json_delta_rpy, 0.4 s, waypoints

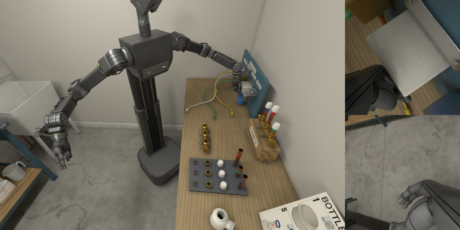R 305 -651 1117, 94 -10 -32, -34 -35 -88, 33, tips 13 16 104, 20 62 105, 6 62 105, -8 34 56, -18 33 50. L 418 556 992, 67 -42 -61, 44 -44 78, 0, tips 1 -54 93, 17 -33 101, 6 -42 102, -9 -36 48, -19 -35 43. Base. Camera 922 -495 1723, -60 45 -66, 63 77 -5

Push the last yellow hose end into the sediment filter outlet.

{"right": {"position": {"x": -0.4, "y": -0.7, "z": -0.3}, "thumb": {"thumb_x": -0.2, "thumb_y": -0.6, "thumb_z": -0.1}, "index": {"index_x": 0.1, "index_y": 0.6, "index_z": 0.1}, "middle": {"middle_x": 0.1, "middle_y": 0.1, "middle_z": -0.2}, "ring": {"ring_x": -0.6, "ring_y": 0.2, "ring_z": 0.4}, "little": {"little_x": 0.1, "little_y": 0.0, "little_z": 0.0}}, "left": {"position": {"x": -0.1, "y": -0.1, "z": 0.7}, "rotation": {"roll": 0.0, "pitch": -0.1, "yaw": 0.0}, "grip": 0.39, "thumb": {"thumb_x": 9.8, "thumb_y": 35.9, "thumb_z": 11.8}, "index": {"index_x": 2.8, "index_y": -32.8, "index_z": 4.4}, "middle": {"middle_x": 0.3, "middle_y": -18.0, "middle_z": 3.2}, "ring": {"ring_x": 0.0, "ring_y": 1.3, "ring_z": 5.9}, "little": {"little_x": 1.0, "little_y": 2.0, "little_z": 6.0}}}
